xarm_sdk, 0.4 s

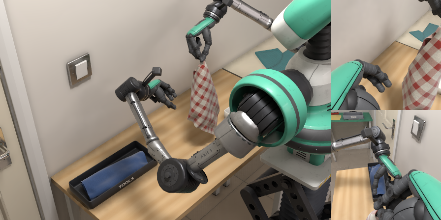R 424 9 353, -45 30 -84, 51 86 3, 0, tips 16 40 122, 27 48 125, 5 40 122, -10 43 56, -22 42 51. L 450 120 220, -44 -51 -74, -76 65 0, 41, tips 15 -19 124, 24 -75 125, 6 -75 125, -10 -40 66, -21 -39 60. Base. Camera -503 1033 1227, 58 -53 -62, -69 -72 -3
right.set_servo_cartesian([424.3, 9.4, 352.6, 178.0, -32.6, 150.3])
right.set_gripper_position(0)
right.move_thumb(15.7, 40.5, 122.2)
right.move_index(26.7, 47.8, 125.0)
right.move_middle(5.3, 40.3, 121.9)
right.move_ring(-10.1, 42.6, 55.7)
right.move_little(-21.9, 41.7, 51.1)
left.set_servo_cartesian([450.2, 120.5, 220.3, -180.0, -42.0, -130.6])
left.set_gripper_position(366)
left.move_thumb(14.9, -18.7, 124.1)
left.move_index(23.7, -75.5, 125.3)
left.move_middle(6.1, -74.7, 125.4)
left.move_ring(-9.8, -40.1, 65.9)
left.move_little(-20.7, -39.0, 59.6)
base.move(0.0, 0.0, 0.0)

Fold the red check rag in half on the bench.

right.set_servo_cartesian([410.7, 9.7, 350.0, 178.5, -30.1, 168.0])
right.move_thumb(17.6, 56.0, 115.4)
right.move_index(20.3, 36.8, 120.2)
right.move_middle(5.1, 36.0, 118.9)
right.move_ring(-10.2, 42.8, 55.3)
right.move_little(-21.4, 41.4, 51.5)
left.set_servo_cartesian([448.5, 109.4, 218.7, -180.0, -42.1, -134.1])
left.set_gripper_position(368)
left.move_thumb(15.0, -18.4, 124.2)
left.move_index(23.7, -75.2, 124.9)
left.move_middle(6.1, -74.2, 124.9)
left.move_little(-21.2, -39.3, 59.7)
